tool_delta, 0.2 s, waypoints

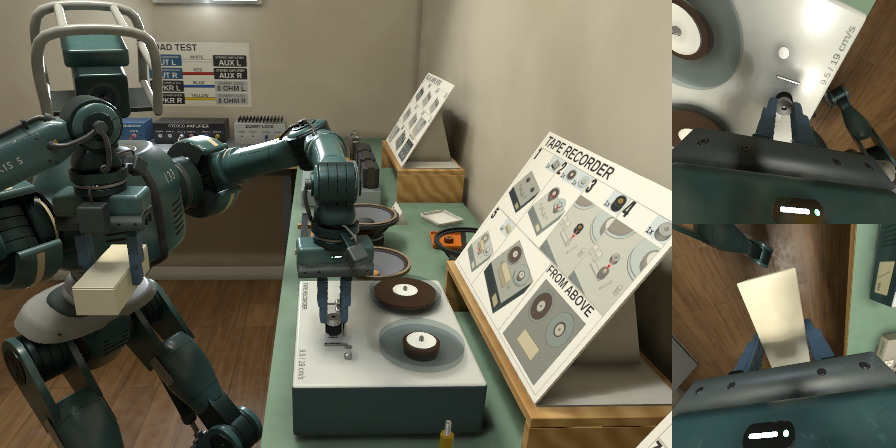R -300 331 667, 0 100 0, 100 0 3, 51. L 2 426 733, 0 100 0, -99 0 -12, 20. Base. Camera 561, 0 35 93, 100 -1 0

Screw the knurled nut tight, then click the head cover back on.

R500500500500500500490 L500500501500500555480
